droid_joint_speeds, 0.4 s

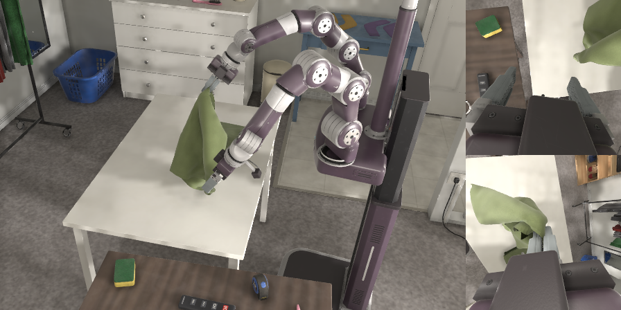R joints -38 29 5 72 -14 40 -48, 547 149 472, 53 22 -82, 84 1 55, 7. L joints 44 6 42 97 58 29 -103, 421 409 298, 50 -8 -86, -17 -99 0, 94. Torso joints 807. Base. Camera 26 1530 1264, 23 -77 -59, -95 -31 3

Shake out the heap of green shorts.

[0.06, -0.03, -0.15, -0.21, 0.16, 0.08, -0.15, 0.95, 0.00, 0.00, 0.00, 0.00, 0.00, 0.00, 0.00, 0.00, 0.000, 0.000, 0.000, 0.000]
